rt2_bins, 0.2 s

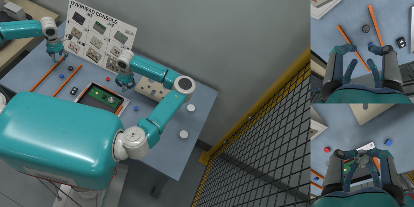R 415 -134 99, 0 0 -100, -100 -5 0, 32, tips 0 -23 123, 22 0 122, 0 22 123, -23 0 122. L 484 255 108, -1 1 -100, 6 -100 -1, 40, tips 0 27 123, 26 0 123, 0 -27 123, -26 0 123. Base. Camera -267 -319 1166, 50 1 -86, 21 -97 12

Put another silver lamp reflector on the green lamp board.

0 119 165 129 127 128 147 221 128 128 128 128 128 128 128 128 128 128 128 128 128 128 128 128 128 128 174 128 128 128 128 128 128 128 128 128 128 128 128 128 128 128
